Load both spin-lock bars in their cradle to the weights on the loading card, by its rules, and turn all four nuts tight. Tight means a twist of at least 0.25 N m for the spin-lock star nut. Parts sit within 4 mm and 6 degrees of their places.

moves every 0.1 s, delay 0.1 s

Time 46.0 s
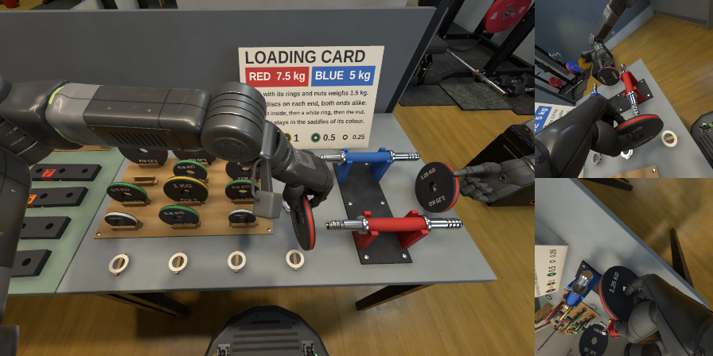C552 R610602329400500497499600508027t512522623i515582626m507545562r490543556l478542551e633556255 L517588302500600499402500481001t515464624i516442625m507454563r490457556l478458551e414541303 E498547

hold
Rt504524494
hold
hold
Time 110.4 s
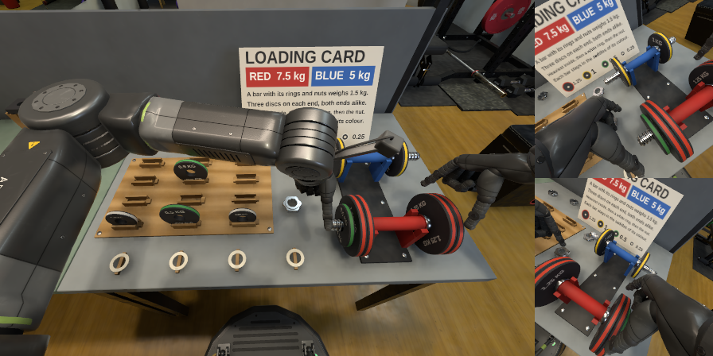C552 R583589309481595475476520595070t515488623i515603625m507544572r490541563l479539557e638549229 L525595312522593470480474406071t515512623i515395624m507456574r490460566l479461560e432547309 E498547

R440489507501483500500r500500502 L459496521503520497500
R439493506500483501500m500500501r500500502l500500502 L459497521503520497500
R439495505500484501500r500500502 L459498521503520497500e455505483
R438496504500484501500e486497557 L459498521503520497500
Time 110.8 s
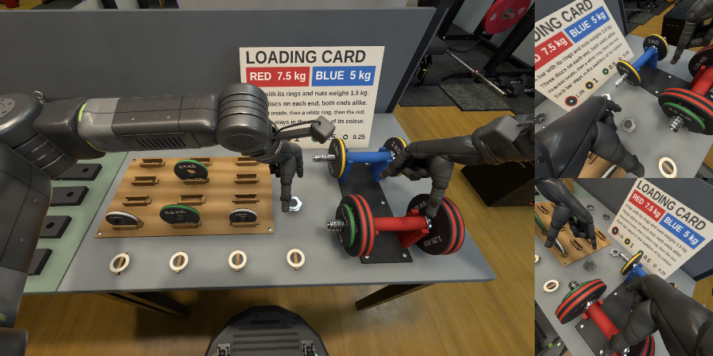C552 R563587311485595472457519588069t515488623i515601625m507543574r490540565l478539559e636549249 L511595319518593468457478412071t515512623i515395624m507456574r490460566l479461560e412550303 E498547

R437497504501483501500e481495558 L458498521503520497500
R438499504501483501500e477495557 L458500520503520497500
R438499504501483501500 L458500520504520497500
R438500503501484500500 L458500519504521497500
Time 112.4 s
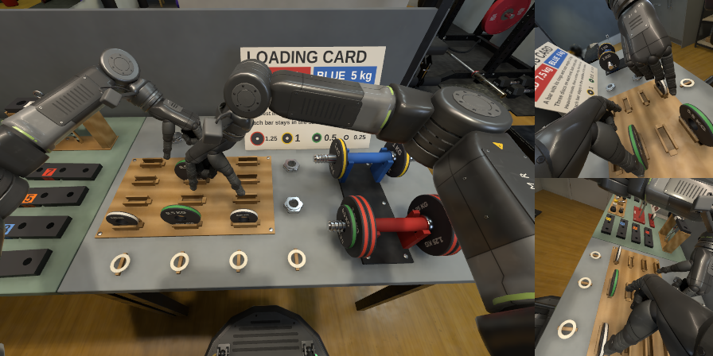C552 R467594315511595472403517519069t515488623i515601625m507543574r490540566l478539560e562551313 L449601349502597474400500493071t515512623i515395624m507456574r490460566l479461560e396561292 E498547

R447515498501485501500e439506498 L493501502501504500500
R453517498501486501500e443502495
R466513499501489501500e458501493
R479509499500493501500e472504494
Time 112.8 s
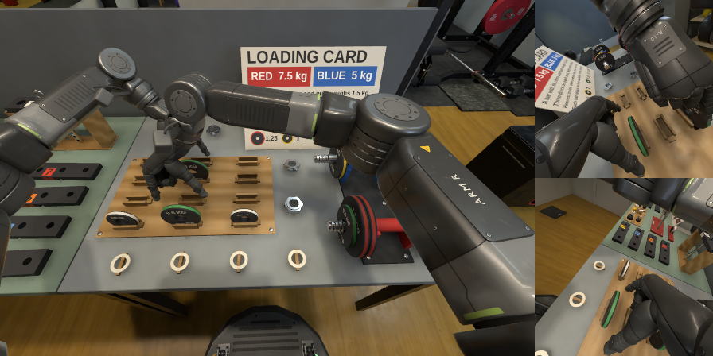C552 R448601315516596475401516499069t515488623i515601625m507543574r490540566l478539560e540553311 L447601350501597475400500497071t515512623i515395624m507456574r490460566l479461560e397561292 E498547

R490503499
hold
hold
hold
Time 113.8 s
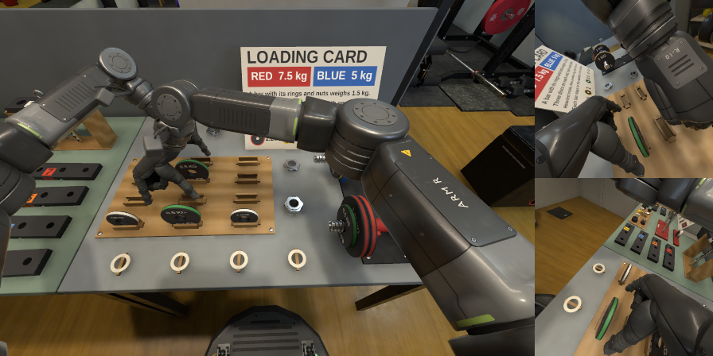C552 R446602315516596475401516497069t515488623i515601625m507543574r490540566l478539560e537554310 L447601350501597475400500497071t515512623i515395624m507456574r490460566l479461560e397561293 E498547

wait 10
R503505497 L502506497
R505512495501500501500 L502514495
R507522493 L502525493501500500500
R508527492 L503529492
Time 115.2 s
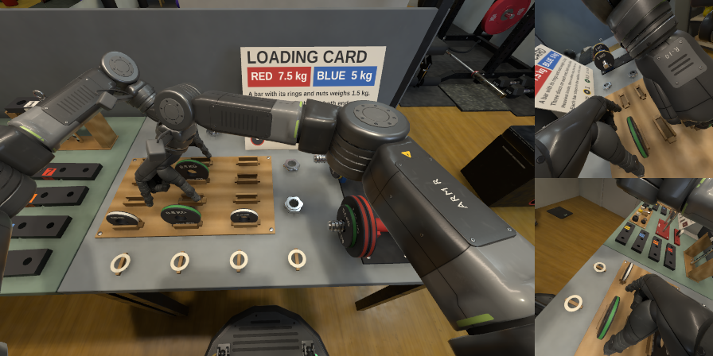C552 R447606314515596476401515497069t515488623i515601625m507543574r490540566l478539560e539557311 L447605349501597475400500497071t515512623i515395624m507456574r490460566l479461560e397564291 E498547

R507524492 L503525493
R505515495t500508501i500498500 L502516495t499497501i500503501
R503506497t500510501i500496500 L501507497t499491501i500508502
R502503498i500502500 L501503498t499488501i500511501
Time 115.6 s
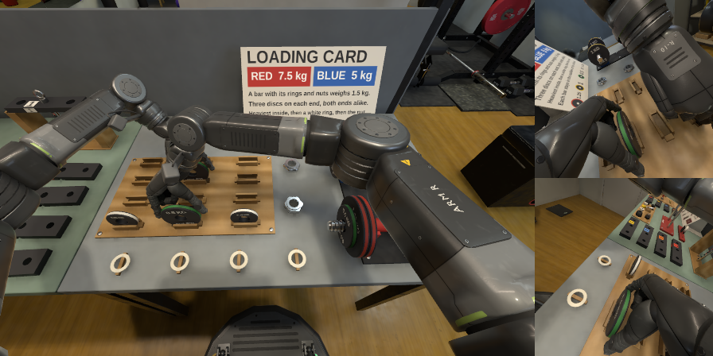C552 R449614312515596476401515497063t515493624i515598626m507543574r490540566l478539560e542561311 L448614347501597475400500497066t515508624i515398625m507456574r490460566l479461560e396568290 E498547

Rt500508502i500499500 Lt500496501i500505501
R501502498t500519503i500484503m500500498r500500498l501500498 L500501498t501491503i501513503m500500499r500500498l500500498
Rt501531502i501470503m500500497r500500497 L500500499500501500500t501477503i501526503m500500497r500500497l501500497
Rt501536501i501469502m500500497l501500497 Lt501468502i502534502
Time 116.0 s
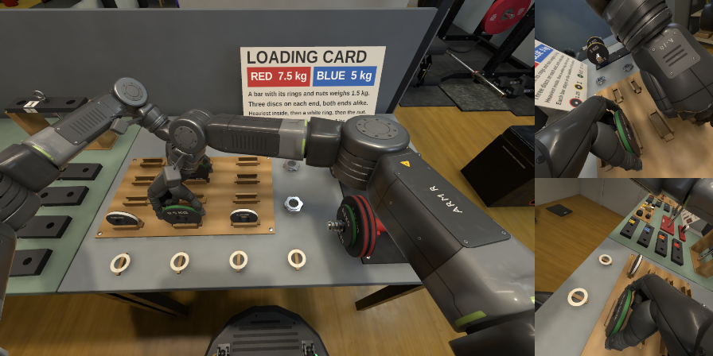C552 R448614312515596476401515497060t515494624i515596627m507543573r490540565l479539559e541561311 L448615347501597476400500497061t515505625i515401626m507456573r490460565l478461559e395568290 E498547

Rm500500497r500500497 L500501499m500500497r500500497l501499497
Ri501472501m500500497r500500497l501500498 Lt499469501i501535501m500500497r500500497
Ri501473501m500500497r500500497l501500498 Lm500500497l500500498
Rm500500497r500500497l500500498 Li502535501m500500497r500500497l500500498
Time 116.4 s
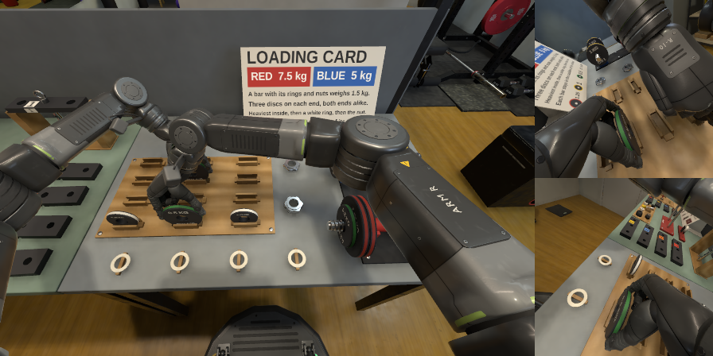C552 R448614312515596476401514497061t515493624i515594627m507543568r490540561l479539555e541561311 L448615347501597476400500498059t516502626i515402626m507456569r490460561l479460555e396568290 E498547

hold
Rm500500497r500501497l500500498 Lm500500497r500499497l500499498
hold
R503499499 L501498499m500500497l500499498
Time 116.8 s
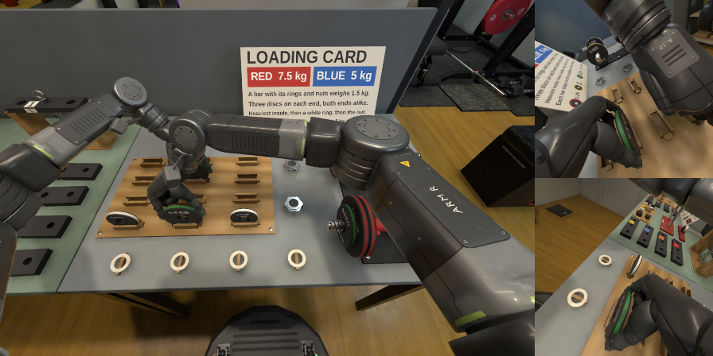C552 R448614312515596476401514497061t515492624i515594627m507543565r490541558l479539553e541561311 L448615347501597476400500497059t515502626i515402626m507456565r490459558l479459553e396568290 E498547

R504493499500500500500t501538501i501474501m500501498r500501498l500501499 L501494499500499500500m500499498r499499498e498494500
R510483500500502500500 L505487499500497500500
R520471502500505500500e522480505 L511479499500493500500
R533464505501508501500t502538501m500501499r499501499l500501499 L521476499500489500500t502469501m500499499r500498499l500499499
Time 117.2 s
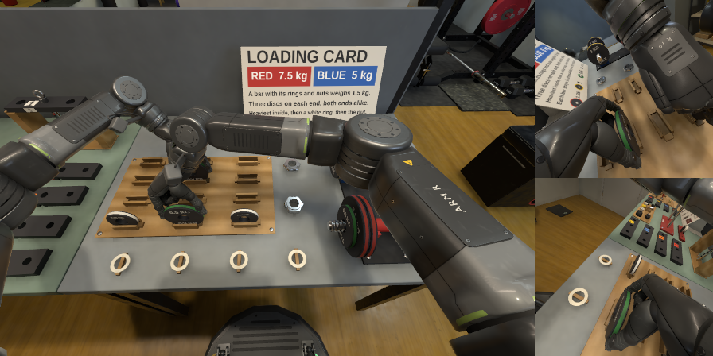C552 R452609312514596476401515500061t514493624i515594627m507544563r490542556l478540552e546558311 L450611346502597475400500493059t514503625i516402626m507455563r490458556l478459551e395565289 E498547

R545464508501511501500 L527479500501485500500
R553470510500513500500 L532485501501482500500
R556474512500514500500e557484496 L534491501500481500500
R557478512500513500500e557486492 L535495501500480500500
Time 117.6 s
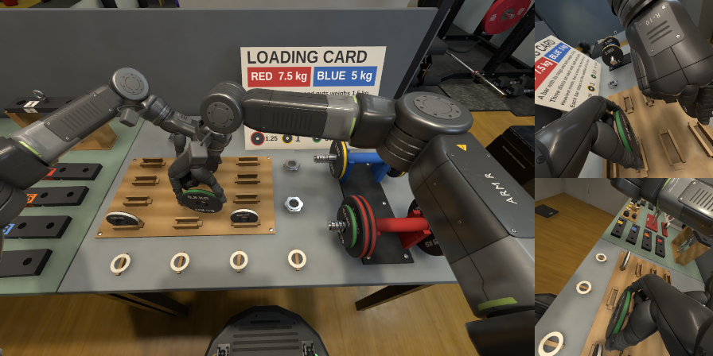C552 R468599315510596475402514514062t514493624i515594627m507545562r490542556l478541551e567551312 L459606347506597477403500474060t514503625i516403626m507454562r490457556l478458550e393564289 E498547

R558480511500513500500e558488487 L535496501500480500500
R559482511500513500500e556491483 L535496500500480500500
R559482511500513500500e554492479 L535496500500480499500t503469501
R560483512500513500500e551494476 L535498500500480500500
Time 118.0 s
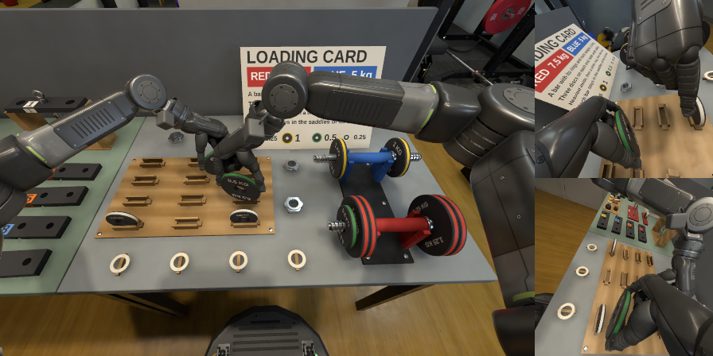C552 R490592320504597474406513532062t514493624i515594627m507545562r490542556l478541551e590547305 L473606348512597479414499449060t514503625i516403626m507454562r490457556l478458550e394563290 E498547

R559484511499514500500t504538501r500501500l500501500e549496473 L535497501501480500500
R559485512500514500500e545496471 L536498501501480500500
R559485512500513500500e543496468 L535498500500480499500
R560485512500513500500e538496467 L535498500500480499500
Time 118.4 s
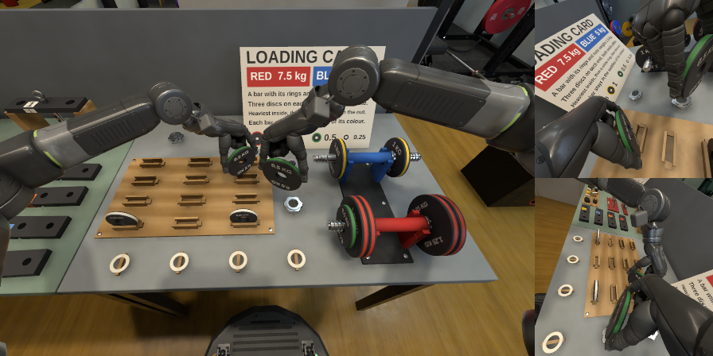C552 R513587325499596474414512549062t516493624i515593627m507545562r490543556l478542551e609545293 L487606349517597483431500428060t515503625i516403626m507454562r490457556l478458550e399561294 E498547

R559487511500513500500e535499466 L534498500500480500500
R559488512500513500500e531499466 L535499500500480500500
R559488512500513500500t501539501i501475501 L535499501500480500500t503468501i500533500
R559488513500514500500 L534499501500480500500
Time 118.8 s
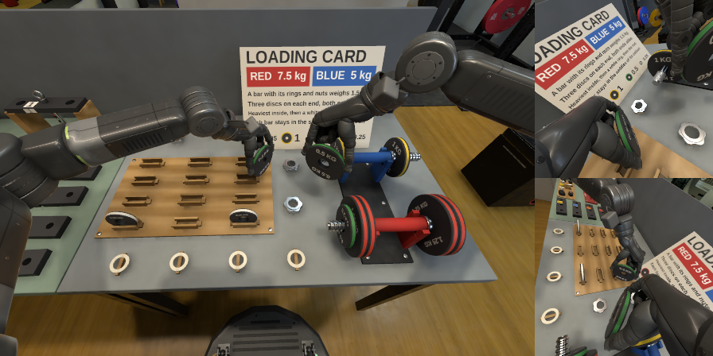C552 R537583331493596474424512564062t516493624i515593627m507545562r490543556l478542551e622545280 L500607350521597488453500412060t515503625i516403626m507454562r490457556l478458550e408560300 E498547

R558490512500514500500 L533500500500480500500
R558491512500513499500 L534499500500480500500
R558492512501513499500 L534498500500480499500
R558493513501513500500 L532498500501480499500t500467502i503532501e542501511
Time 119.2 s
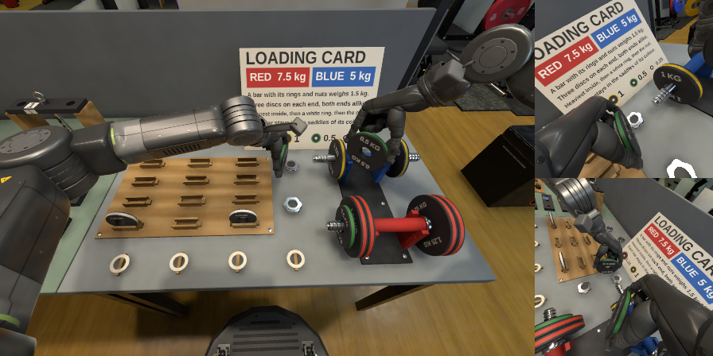C552 R560580336489596476437512577062t515493624i515594627m507545562r490543556l478542551e629546268 L514608351523597494478499402060t517504625i513403626m507454562r490457556l478458550e423562305 E498547

R558494513500513500500 L529498499501482500500e541499509
R558495513500513500500 L524498499500486500500e535500506
R558496513500514500500 L516498500500491500500e526500503
R558500513501514500500 L508498500500495500500t500469501e516499502
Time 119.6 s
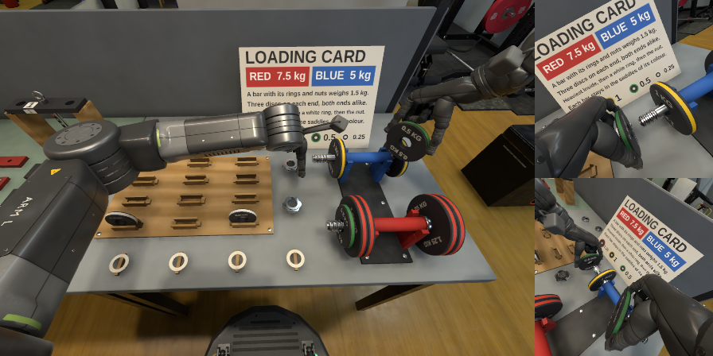C552 R586579343483596480455511588062t515493624i515594627m507545562r490543556l478542551e632547260 L526608351524597500501500400060t516503626i514403626m507454562r490457556l478458550e436562308 E498547

R557504514500513500500
R555510514500513499500 L499497498500499500500
R550516515500514500500e501500498
R540525514501514500500
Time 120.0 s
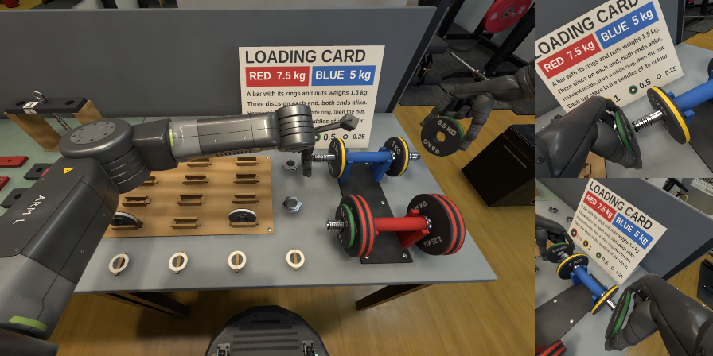C552 R606582348480596482469511595062t515493624i515594627m507545562r490543556l478542551e633548258 L527607351524597501503500400060t515503625i514403626m507454562r490457556l478458550e437561308 E498547

R527535513501514500500
R511542509501513499500
R495544506501513499500
R487536502501510500500
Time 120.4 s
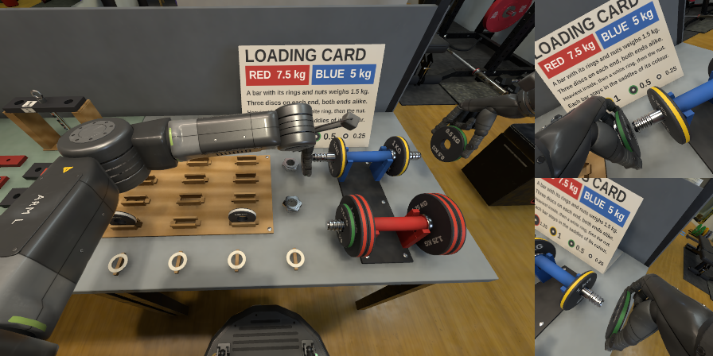C552 R615599353476596488490510599062t515493624i515594627m507545562r490543556l478542551e633550257 L527607351524597501503500400060t515503625i514403626m507454562r490457556l478458550e437561308 E498547

R485524500500507500500
R490511499500504500500
hold
R498498499
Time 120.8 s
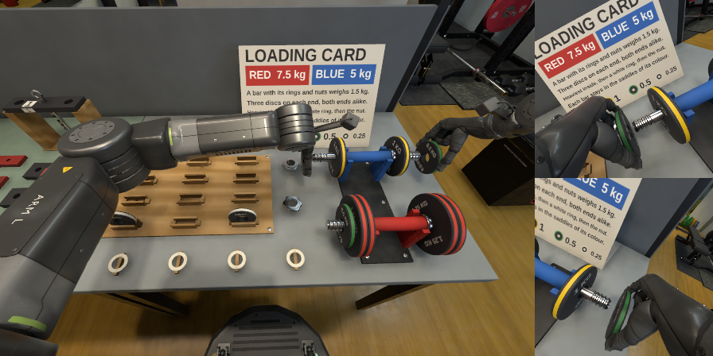C552 R611607354475596489496510599062t515493624i515594627m507545562r490543556l478542551e633552257 L527607351524597501503500400060t515503625i514403626m507454562r490457556l478458550e437561308 E498547

hold
hold
hold
Lt500468501i502533500
R497496499 L498497499
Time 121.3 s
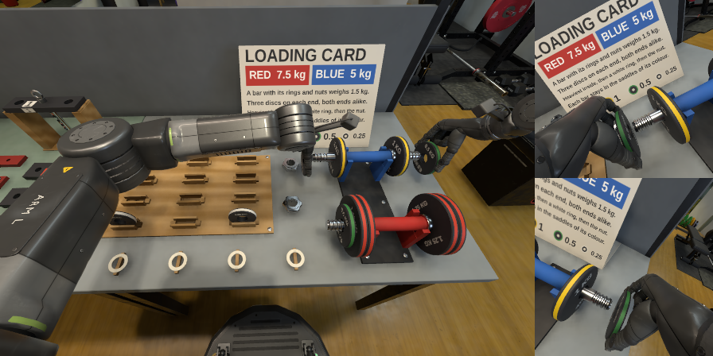C552 R611607354475596489496510599062t515493624i515594627m507545562r490543556l478542551e633552257 L527607351524597501503500400060t515503625i514403626m507454562r490457556l478458550e437561308 E498547

L497497499
hold
hold
hold
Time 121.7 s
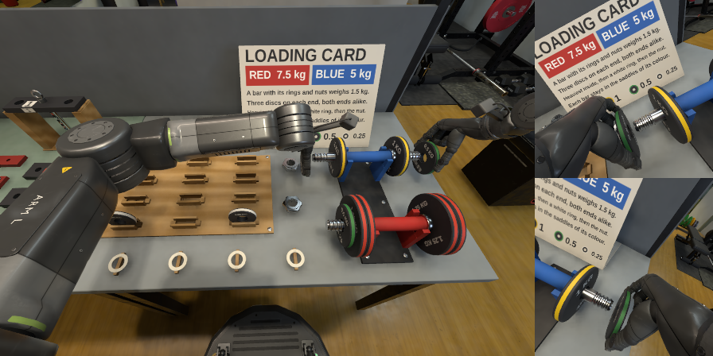C552 R610607354475596489496510599062t515493624i515594627m507545562r490543556l478542551e633552257 L526607351524597501503500400060t514503625i515403626m507454562r490457556l478458550e437561308 E498547

R498496498 L500497498
R497495499t503540500i501476501 L501495498
R495493499 L503494498
R495493500 L503492499
R494493500 L504493498
